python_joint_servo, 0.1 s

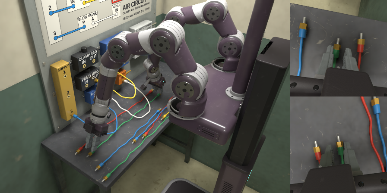R joints -16 35 64 66 -49 32 151, 399 -187 860, 1 -42 -91, -100 -1 0, 23. L joints 11 34 65 65 -68 27 144, 396 352 859, -1 43 -90, 100 1 -1, 23. Torso joints 819. Base. Camera -219 857 1693, 45 -67 -59, -81 -58 3
right.servo_j([-0.277, 0.609, 1.109, 1.151, -0.863, 0.566, 2.642])
right.gripper.move(0.023)
left.servo_j([0.197, 0.593, 1.142, 1.140, -1.190, 0.471, 2.512])
left.gripper.move(0.023)
torso.move(0.819)
base.move(0.000, 0.000, 0.000)

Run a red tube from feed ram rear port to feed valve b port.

right.servo_j([-0.282, 0.652, 1.123, 1.111, -0.880, 0.550, 2.667])
left.servo_j([0.204, 0.623, 1.175, 1.090, -1.223, 0.457, 2.554])
